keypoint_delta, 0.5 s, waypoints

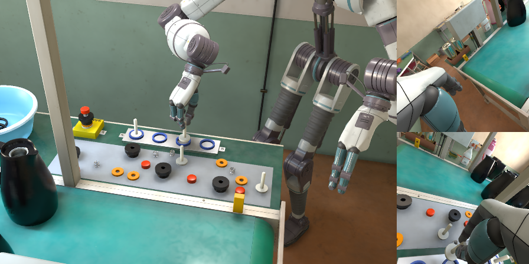R -23 873 1233, 1 100 0, -64 1 -77, 0, tips 21 43 153, 24 70 155, 9 54 84. L 394 742 860, 0 100 0, 51 0 86, 119, tips 21 14 152, 30 -130 154, 6 -130 154. Base. Camera 992, 2 59 80, 100 -3 0

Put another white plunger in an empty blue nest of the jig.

R415523547502500502496500495t501505499i501495499m500500500 L500500500500499500500499500m500500500 B500500500
